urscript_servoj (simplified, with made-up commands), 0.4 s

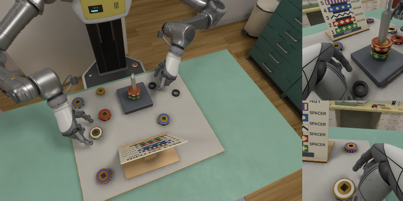R joints 53 58 -38 91 -120 59 -116, 726 -204 870, 13 48 -87, 97 -26 0, 49, tips 11 6 134, 16 96 136, 7 47 80, -11 43 71. L joints 45 58 -44 129 57 -60 70, 585 108 866, -13 -48 -87, -97 25 0, 39, tips 13 -13 128, 17 -89 129, 7 -47 80, -11 -43 71. Torso joints 581. Base. Camera 1077 -111 1561, -49 20 -84, 34 94 3
right: servoj([0.9172, 1.0054, -0.6621, 1.5952, -2.0913, 1.0350, -2.0254])
right: rq_move(134)
right: set_thumb([0.011, 0.006, 0.134])
right: set_index([0.016, 0.096, 0.136])
right: set_middle([0.007, 0.047, 0.080])
right: set_ring([-0.011, 0.043, 0.071])
left: servoj([0.7819, 1.0173, -0.7736, 2.2481, 0.9886, -1.0419, 1.2229])
left: rq_move(158)
left: set_thumb([0.013, -0.013, 0.128])
left: set_index([0.017, -0.089, 0.129])
left: set_middle([0.007, -0.047, 0.080])
left: set_ring([-0.011, -0.043, 0.071])
set_torso([0.581])
set_base([0.000, 0.000, 0.0000])

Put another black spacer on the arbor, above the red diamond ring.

right: set_index([0.016, 0.095, 0.135])
left: servoj([0.7581, 0.9799, -0.7992, 2.2408, 0.9269, -1.0394, 1.2338])
left: rq_move(178)
left: set_thumb([0.015, -0.018, 0.123])
left: set_index([0.017, -0.083, 0.124])
left: set_middle([0.007, -0.047, 0.079])
left: set_ring([-0.011, -0.044, 0.071])
set_base([0.000, 0.000, 0.0001])
